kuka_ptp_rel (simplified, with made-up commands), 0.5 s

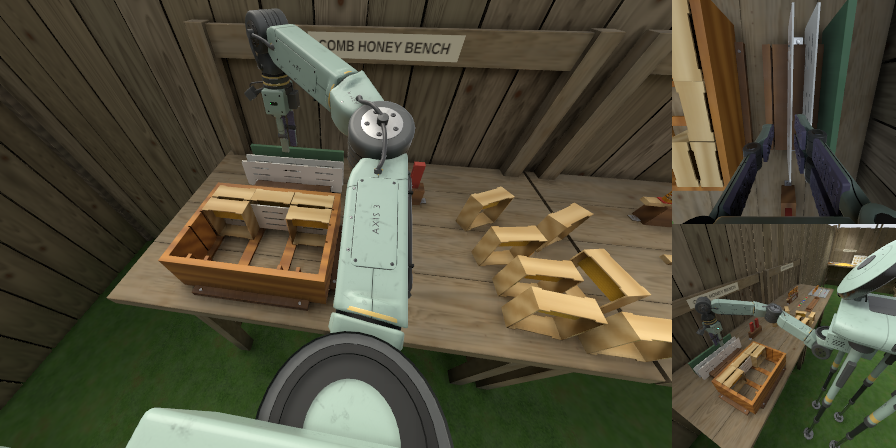R joints 7 110 -87 55 -75 104 -40, 813 237 187, 0 0 -100, 100 0 0, 26. Torso joints 611. Base. Head 8 49. Camera 233 11 518, 65 9 -75, 14 -99 0

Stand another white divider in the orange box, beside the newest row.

PTP_REL {A1 -0.21, A2 -2.17, A3 -1.11, A4 0.32, A5 -1.18, A6 -2.17, A7 -0.09}
